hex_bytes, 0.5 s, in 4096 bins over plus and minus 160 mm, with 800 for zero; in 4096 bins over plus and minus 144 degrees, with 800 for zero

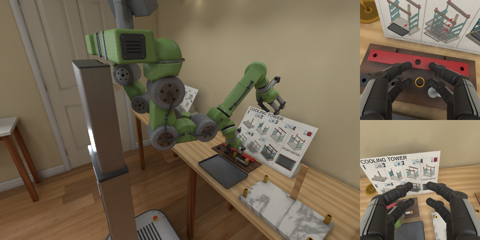R 456 288 786, 60 74 31, 46 0 -89, 25, tips 19 -21 146, 18 20 146, -18 20 147, -18 -20 147. L 361 621 915, 41 83 38, 69 -1 -73, 32, tips 18 24 147, 18 -24 146, -18 -23 146, -18 24 147. Base. Camera 668, 0 41 91, 100 -1 0

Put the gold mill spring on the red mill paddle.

800800800800800800CDF8008008008008008008008008008008008007E7806822800800800BFC8008008008008008008008917E58007727E8800800800
